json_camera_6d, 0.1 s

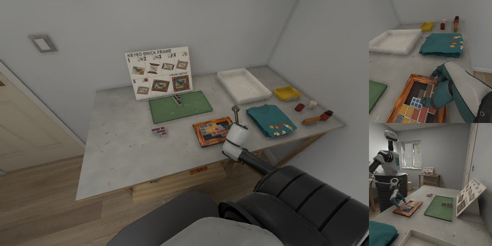R 260 16 769, -26 0 96, 96 -12 26, 37, tips 15 11 124, 15 82 125, 6 43 74, -10 40 66, -21 39 59. Base. Camera 663, 1 -64 -77
{"arm": {"position": [0.260, 0.016, 0.769], "rotation": [-0.119, -0.992, -0.036, 0.957, -0.124, 0.261], "gripper": 0.037, "thumb": [0.015, 0.011, 0.124], "index": [0.015, 0.082, 0.125], "middle": [0.006, 0.043, 0.074], "ring": [-0.010, 0.040, 0.066], "little": [-0.021, 0.039, 0.059]}, "base": [0.000, 0.000, 0.000]}

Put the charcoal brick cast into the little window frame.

{"arm": {"position": [0.261, 0.016, 0.768], "rotation": [-0.119, -0.992, -0.037, 0.957, -0.125, 0.261], "gripper": 0.037, "thumb": [0.015, 0.011, 0.124], "index": [0.015, 0.082, 0.125], "middle": [0.006, 0.043, 0.073], "ring": [-0.010, 0.040, 0.066], "little": [-0.021, 0.039, 0.059]}, "base": [0.002, 0.001, 0.011]}
